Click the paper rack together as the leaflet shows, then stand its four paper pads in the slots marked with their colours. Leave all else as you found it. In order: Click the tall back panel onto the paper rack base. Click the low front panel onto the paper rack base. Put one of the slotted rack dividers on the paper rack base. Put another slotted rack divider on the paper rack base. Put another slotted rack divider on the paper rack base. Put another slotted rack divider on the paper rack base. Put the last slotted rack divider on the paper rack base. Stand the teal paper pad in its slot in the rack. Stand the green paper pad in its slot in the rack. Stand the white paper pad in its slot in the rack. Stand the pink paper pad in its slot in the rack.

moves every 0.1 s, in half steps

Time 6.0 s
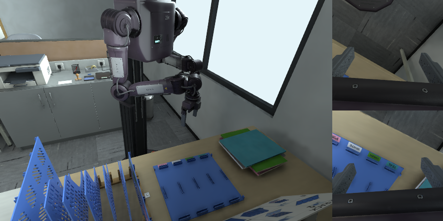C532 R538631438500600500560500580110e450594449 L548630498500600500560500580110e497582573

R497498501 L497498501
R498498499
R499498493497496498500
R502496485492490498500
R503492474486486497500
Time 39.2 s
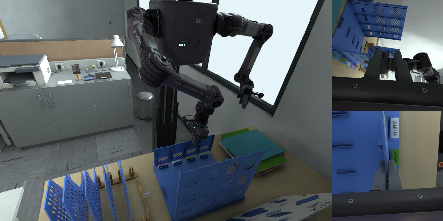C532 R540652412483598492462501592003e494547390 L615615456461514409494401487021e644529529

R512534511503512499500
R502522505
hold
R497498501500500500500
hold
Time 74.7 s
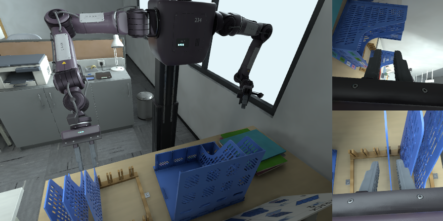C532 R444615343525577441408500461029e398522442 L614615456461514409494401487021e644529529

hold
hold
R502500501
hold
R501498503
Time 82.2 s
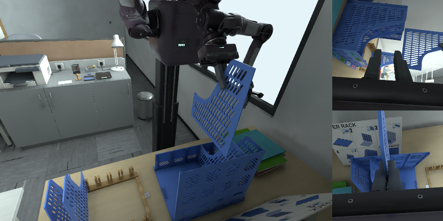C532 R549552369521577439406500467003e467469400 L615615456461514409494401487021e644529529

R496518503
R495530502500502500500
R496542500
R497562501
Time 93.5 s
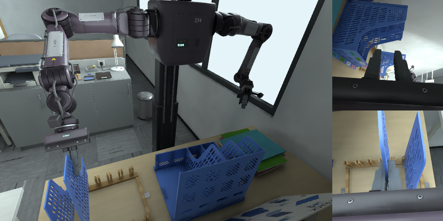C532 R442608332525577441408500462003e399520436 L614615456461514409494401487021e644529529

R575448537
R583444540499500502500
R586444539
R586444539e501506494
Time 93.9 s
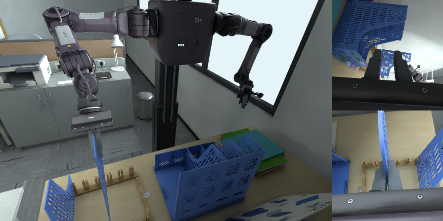C532 R459596340524576440408499462003e399520439 L614615456461514409494401487021e644529529

R584444538
R583444535
R583444535502500501500
R585444536504502500500
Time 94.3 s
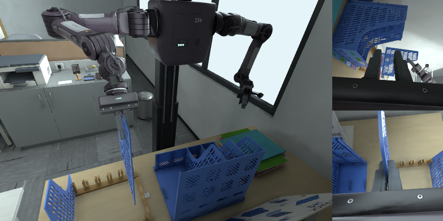C532 R478584347524577440408499462003e401520432 L614615456461514409494401487021e644530529

R583442535508502498500
R583440532511502497500
R582438534511502497500
R580434533509502496500e559460419
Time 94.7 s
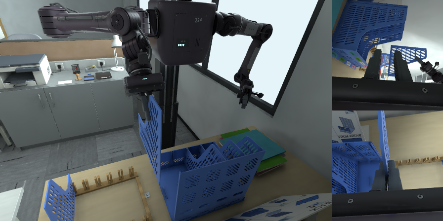C532 R496571355524580445407503463003e409517415 L614615456462514409494401487021e644530529

R578432532509502496500e563454425
R577428534505502496500e567448434
R575430533502502497500e568430449
R569436527497502498500e571414464
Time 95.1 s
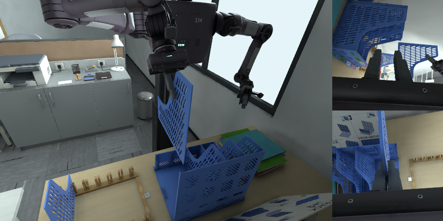C532 R514556361526582448407507465003e423504401 L614615456461514409494401487021e644530529

R564446520492502502500e578408475
R560466511488502505500e580412483
R552488501485502506500e578426491
R535508494489502503500e562452496
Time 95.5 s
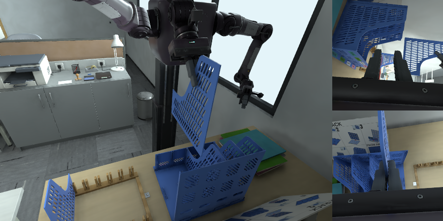C532 R527549363522578441406501466003e440485397 L615615456461514409494401487021e644529529

R518522492495502502500e538472498
R504516493e519488499
Re505496498
hold
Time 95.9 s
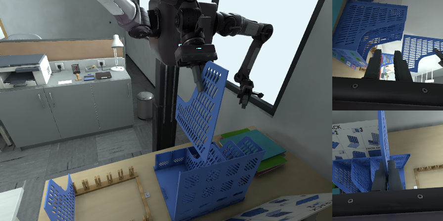C532 R531552362521576439405500467003e445481397 L615615456461514409494401487021e644529529

hold
hold
hold
R496500500
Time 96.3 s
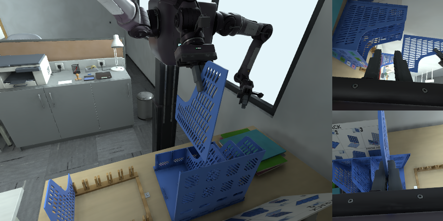C532 R530552362521576439405500467003e445481397 L615615456461514409494401487021e644529529

hold
hold
hold
hold
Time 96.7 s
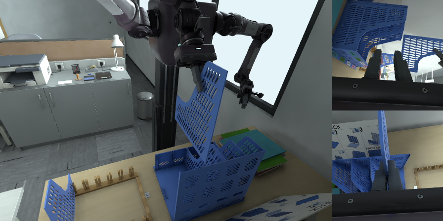C532 R530552362521576439405500467003e445482397 L615615456461514409494401487021e644529529

R497498501
R497502501
R495512504e503498502
R494524506e504498500
R495534504e508506493
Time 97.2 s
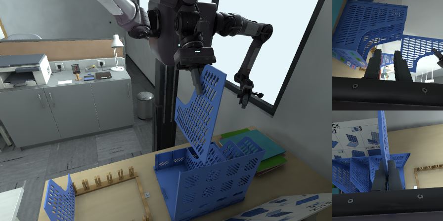C532 R530555362521576439406500467003e445481397 L615615456461514409494401487021e644529529

R497550501
R497570498
R497584498
R497588501
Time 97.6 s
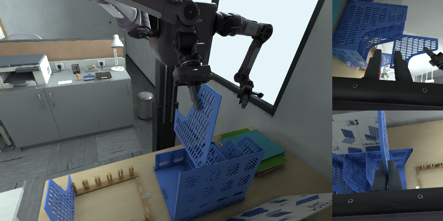C532 R530570362521576439405500467003e448487392 L615615456461514409494401487021e644529529

R497588501e525536475
R497588501e524536477
R497584501
R498580499e513554480
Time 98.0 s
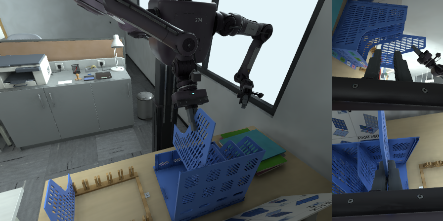C532 R530589362521576439405500467003e454496387 L615615456461514409494401487021e644529529

R498564499e504556484
R496544500e494548490
R496530500e491536495
R497526501
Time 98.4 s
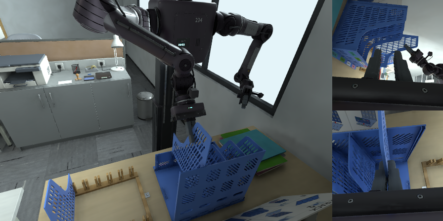C532 R530601361521577439405500467003e453506385 L615615456461514409494401487021e644529529

R497518501
hold
hold
hold
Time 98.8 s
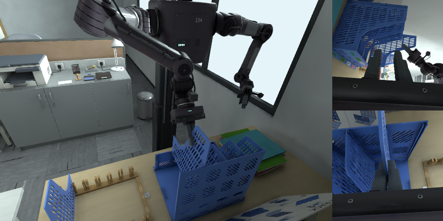C532 R530603361521577439405500467003e454508384 L615615456461514409494401487021e644529529

R497520501
R499546502e504540493
R499568502e504554493
R497580501e499562497
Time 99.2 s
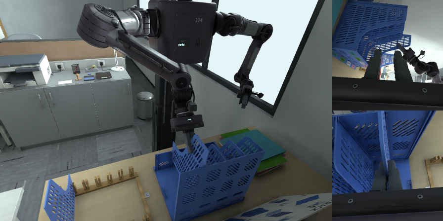C532 R530615361521576439405499467003e454515383 L615615456461514409494401487021e644529529

R497578501e502558501
R496570503e503550502
R498550503e501540503
R497530501500498500522e496524503
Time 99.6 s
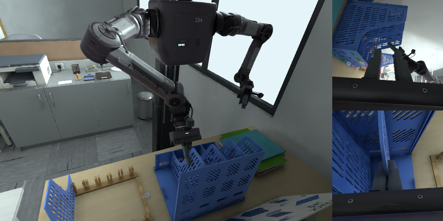C532 R530628361521576439405500467003e455526384 L615615456461514409494401487021e644529529

R497512501
hold
R496506503500500500500
hold
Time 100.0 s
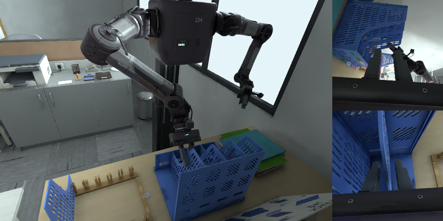C532 R530630361521576439406499467025e454528384 L615615456461514409494401487021e644530529

hold
hold
hold
hold
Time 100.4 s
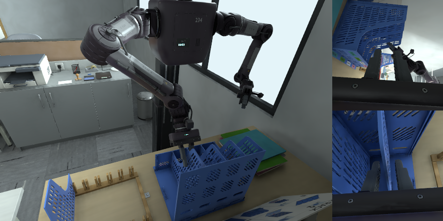C532 R530630362521576439406500467025e454528384 L615615456461514409494401487021e644529529

hold
hold
R494480515
R488462530
R484450541
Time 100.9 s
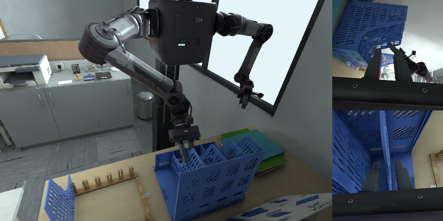C532 R529626364521576439406500467025e452527384 L615615456461514409494401487021e644529529

R480446544500500500504
R472454535
R461468520502500501500
R441482504503500502500
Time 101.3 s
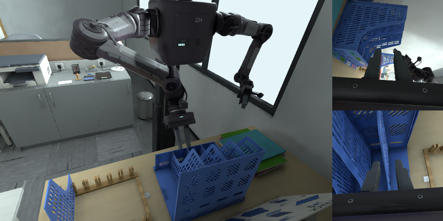C532 R525616372521576439406500467025e444524387 L615615456461514409494401487021e644529529

R420490492505500503500e407480547
R403492485505500503500e377496576
R394492480504500500500e368506605
R391492478504498500500e384502616
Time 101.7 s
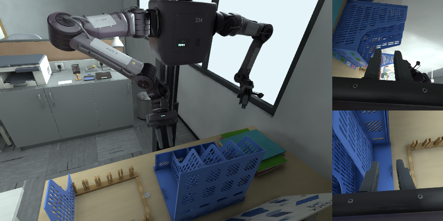C532 R507614369519579442406499467029e419522403 L615615456461514409494401487021e644529529

R393494474
R398494470
R398496470
R398496470
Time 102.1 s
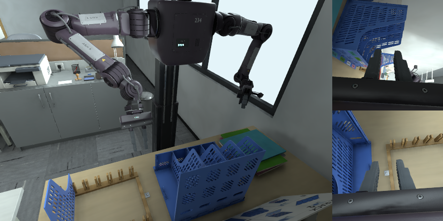C532 R481613362520580444406499466029e402522428 L614615456461514409494401487021e644529529

R398496468
R397498467
R398498466498498499500
R400498462e493500542
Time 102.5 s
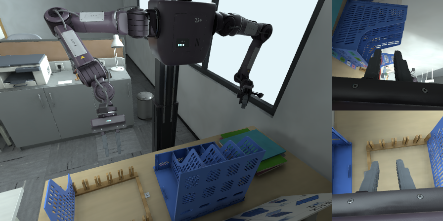C532 R459612355521580443406500465029e398520443 L614615456461514409494401487021e644529529

R401498460497498498500e497504530
R404500455e497500514
R405504454497498498500e501502498
R409504445497498498500e503500483
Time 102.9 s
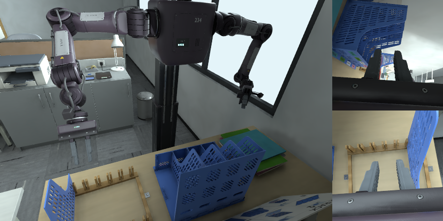C532 R437613345523578442407500464029e397521447 L614615456461514409494401487021e644529529

R418508442497498498500e506502464
R436508450497498498500e507502463
R456506464496498500500e507502472
R478502483497498501500
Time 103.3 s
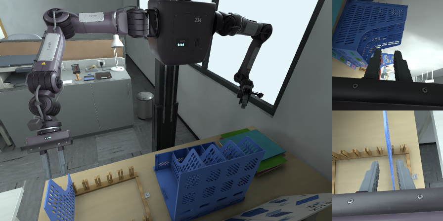C532 R423615335525577441407501462029e399521440 L614615456461514409494401487021e644529529

hold
hold
hold
hold
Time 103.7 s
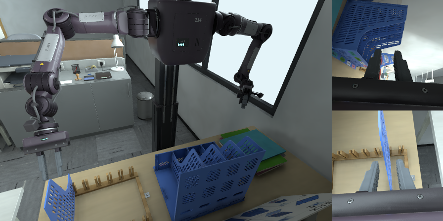C532 R422615333525576440408500461029e399521439 L614615456461514409494401487021e644529529

hold
hold
R501500503
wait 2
R501498503
hold
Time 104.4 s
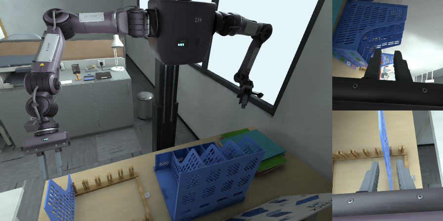C532 R422615333525576441408500461029e399521439 L614615456461514409494401487021e644529529

R504504497
R507516488
R510528478
R512536470
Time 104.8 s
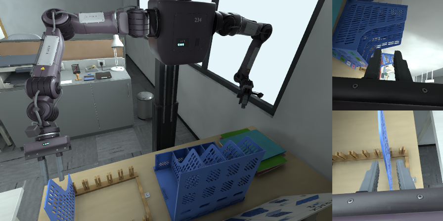C532 R423617331525576441408500461029e400521434 L614615456461514409494401487021e644529529

R515538469
R512536475
R509524484500500500500
R503510495
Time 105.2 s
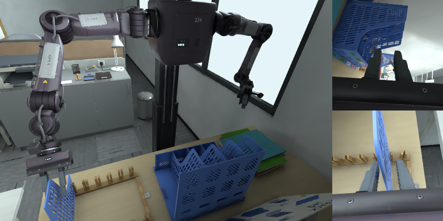C532 R426626324525577441408500461029e405522423 L614615456461514409494401487021e644529529

hold
R500496504
R501496503500500500472
hold
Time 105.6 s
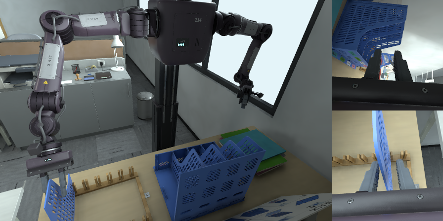C532 R426626324525577441408500461029e405522422 L614615456461514409494401487021e644529529

hold
hold
hold
hold
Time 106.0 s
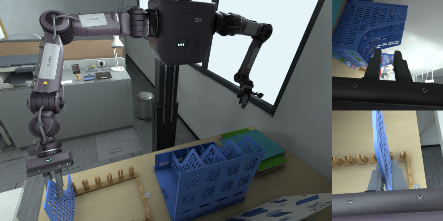C532 R426627324525577441408501461005e405522422 L614615456461514409494401487021e644529529

hold
hold
R501488503
R501472503
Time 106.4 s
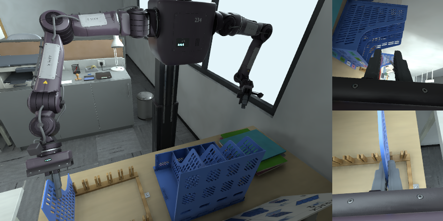C532 R426626324525577441408500461003e405522423 L614615456461514409494401487021e644529529

R501454503
R501438503
R501436503
R501446503
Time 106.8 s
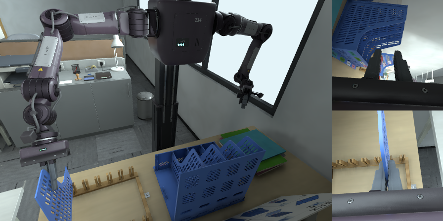C532 R426614324525577441408500462003e401521430 L614615456461514409494401487021e644529529

R501464503
hold
hold
hold
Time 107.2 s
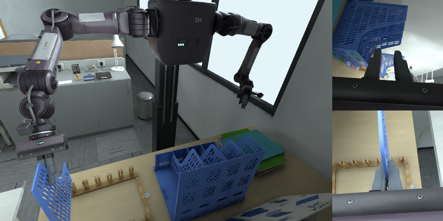C532 R426610324525577441408501461003e401521432 L614615456461514409494401487021e644529529

hold
R518482508
R538466514498502499500
R559448522
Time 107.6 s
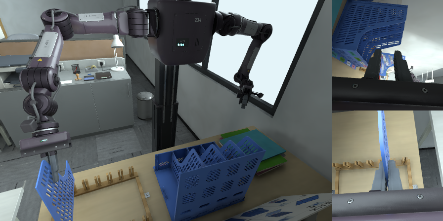C532 R430607325525576441408501462003e400521434 L614615456461514409494401487021e644529529

R575436526497502498500
R583430528496502500500
R583430528497502498500
R581432527497502498500
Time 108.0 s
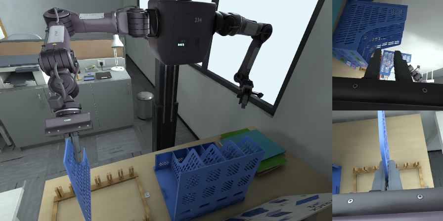C532 R447593331524575438407500464003e399521440 L614615456461514409494401487021e644529529

R580432529497502498500
R580432529497502498500
R580430529497502498500
R582430530497500498500
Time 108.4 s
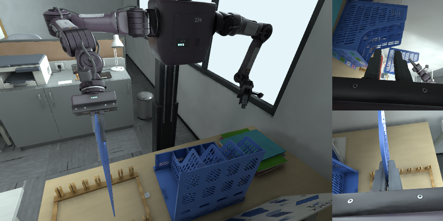C532 R462580336524573436406500465003e399520438 L614615456461514409494401487021e644529529

R582432530497500498500
R581434531497502498500
R581434531
R583436532
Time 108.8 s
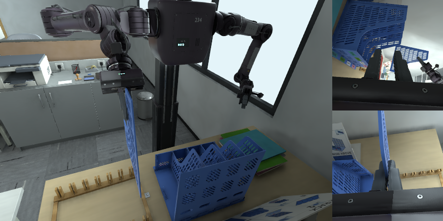C532 R481565342525571434406501466003e402518428 L614615456461514409494401487021e644529529

R584438533502500501500
R585444536505500503500
R583450540506502501500e570450411
R574464539508502502500e570440429
